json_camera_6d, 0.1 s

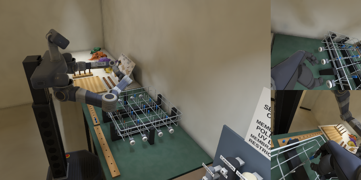R -169 86 1563, -2 87 49, -81 -31 51, 8, tips 15 30 124, 15 63 124, 6 43 73, -10 40 66, -21 39 59. L -111 -57 1812, 4 83 -55, -86 -25 -44, 46, tips 14 -16 124, 23 -77 125, 6 -78 125, -10 -40 66, -22 -39 59. Base. Camera 986, 0 -88 -48
{"right": {"position": [-0.169, 0.086, 1.563], "rotation": [-0.591, 0.384, -0.709, -0.806, -0.305, 0.507], "gripper": 0.008, "thumb": [0.015, 0.030, 0.124], "index": [0.015, 0.063, 0.124], "middle": [0.006, 0.043, 0.073], "ring": [-0.010, 0.040, 0.066], "little": [-0.021, 0.039, 0.059]}, "left": {"position": [-0.111, -0.057, 1.812], "rotation": [0.506, -0.495, -0.706, -0.861, -0.250, -0.442], "gripper": 0.046, "thumb": [0.014, -0.016, 0.124], "index": [0.023, -0.077, 0.125], "middle": [0.006, -0.078, 0.125], "ring": [-0.010, -0.040, 0.066], "little": [-0.022, -0.039, 0.059]}, "base": [0.000, 0.000, 0.000]}

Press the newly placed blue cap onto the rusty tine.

{"right": {"position": [-0.168, 0.085, 1.561], "rotation": [-0.591, 0.382, -0.711, -0.807, -0.282, 0.519], "gripper": 0.011, "thumb": [0.015, 0.029, 0.124], "index": [0.014, 0.067, 0.126], "middle": [0.006, 0.043, 0.074], "ring": [-0.010, 0.040, 0.066], "little": [-0.021, 0.039, 0.059]}, "left": {"position": [-0.109, -0.057, 1.812], "rotation": [0.507, -0.494, -0.706, -0.861, -0.251, -0.443], "gripper": 0.046, "thumb": [0.014, -0.016, 0.124], "index": [0.023, -0.077, 0.125], "middle": [0.006, -0.078, 0.125], "ring": [-0.010, -0.040, 0.066], "little": [-0.022, -0.039, 0.059]}, "base": [0.000, 0.000, 0.000]}
